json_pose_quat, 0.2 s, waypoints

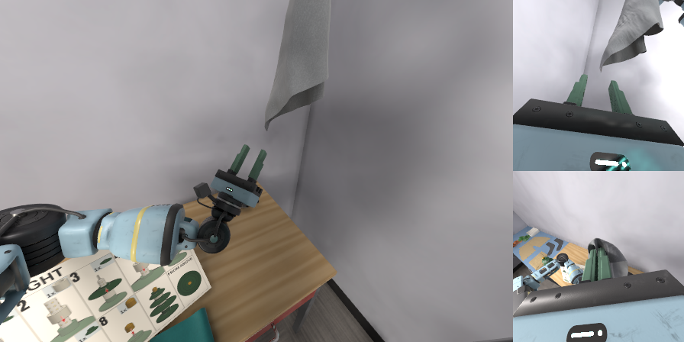R 477 -155 1625, 45 82 -36, 88 -48 0, 2. L 488 -38 1249, 61 -49 62, -62 -78 0, 40. Base. Head -6 34. Camera 114 -9 1451, 82 -8 -57, -10 -100 0
{"right": {"position": [0.477, -0.155, 1.625], "rotation": [0.288, -0.709, -0.422, -0.486], "gripper": 0.002}, "left": {"position": [0.488, -0.038, 1.249], "rotation": [0.299, 0.409, -0.142, 0.850], "gripper": 0.040}, "base": [0.000, 0.000, 0.000], "head": [-0.099, 0.601]}

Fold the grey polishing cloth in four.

{"right": {"rotation": [0.288, -0.708, -0.423, -0.486], "gripper": 0.000}, "left": {"position": [0.488, -0.038, 1.248], "rotation": [0.299, 0.410, -0.143, 0.850]}}
